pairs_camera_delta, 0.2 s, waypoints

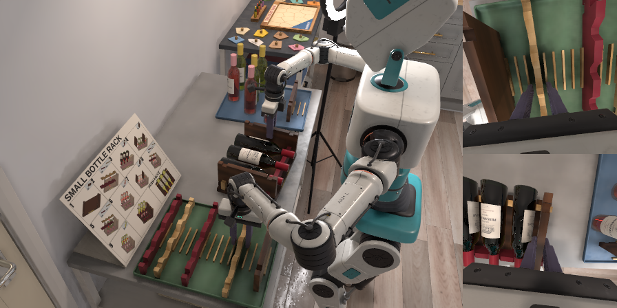R 154 -81 1528, 1 75 66, 39 -61 69, 16. L 31 277 1239, 1 75 67, -96 -17 20, 33. Base. Camera 1060, -1 -75 -67

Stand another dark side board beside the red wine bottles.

R: position x=+0 y=+1 z=+1 rotation rx=+0.2 ry=+0.4 rz=-0.4 grip=+12 | L: position x=+0 y=-1 z=+0 rotation rx=-0.2 ry=+0.2 rz=+0.3 grip=-33 | base forward=+0 left=+0 turn_left=+0.0
